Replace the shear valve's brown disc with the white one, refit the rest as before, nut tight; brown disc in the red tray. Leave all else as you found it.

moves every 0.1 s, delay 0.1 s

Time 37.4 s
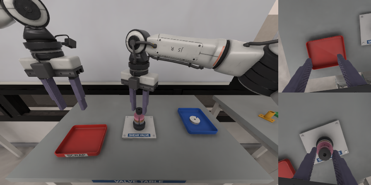C531 R500570328500600500582500443041e566513294 L441555316500600500600500499065e389497263

R500500500500554500500
R500500500500553500500e500490495
R500500500501553500500
R500500500501553500500
R500500500500553501500
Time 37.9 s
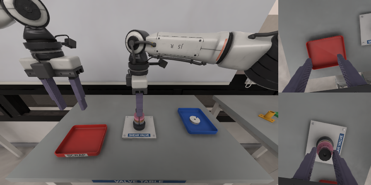C531 R500570328501600500494501400041e565508292 L441555316500600500600500499065e389497263

R500500500500553501500
R500500500500553500500e497489494
R499500500500554500500
R500500500501554500500
R500500500501553500500
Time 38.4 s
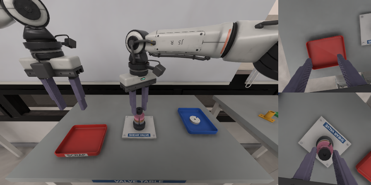C531 R500570328500600500411500454041e564503290 L441555316500600500600500499065e389497263

R500500500500553500500
R500500500500553500500
R500500500500553500500e494487491
R500500500500553500500
R500500500500554500500
